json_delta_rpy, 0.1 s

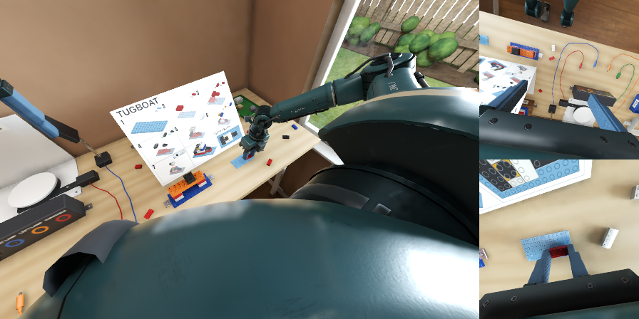R 402 -335 803, 12 15 -98, 1 -99 -15, 31. L 426 143 1170, 0 0 -100, 0 100 0, 110. Base. Head -37 54. Camera 88 -45 1347, 47 -36 -80, -61 -79 0

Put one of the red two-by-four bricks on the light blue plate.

{"right": {"position": {"x": 0.4, "y": 0.7, "z": 0.0}, "rotation": {"roll": -0.3, "pitch": -0.4, "yaw": -0.3}, "grip": 0.00}}
